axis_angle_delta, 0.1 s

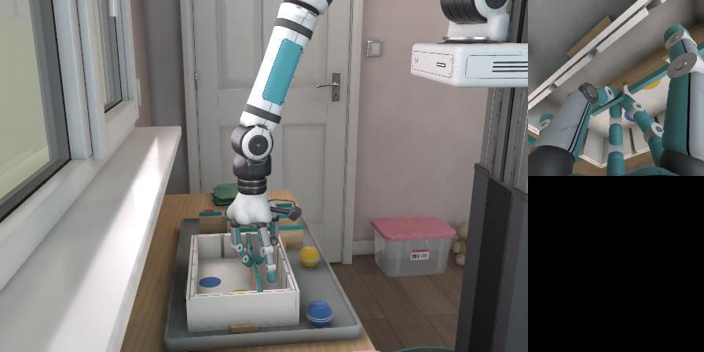R 558 223 805, 1 1 -100, 99 13 1, 6, tips 0 -10 146, 89 -29 145, 7 9 147, -7 9 147, -100 -32 140. Base. Camera 512 1178 1256, 2 -96 -27, -100 -2 -1

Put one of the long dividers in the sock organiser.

position: 0.0 0.0 0.0; gripper: 0.6; thumb: 0.0 0.0 -0.1; index: 0.0 0.0 0.0; middle: -0.1 0.0 -0.1; ring: 0.1 0.0 -0.1; little: 0.0 0.0 0.0
base: 0.0 0.0 0.0
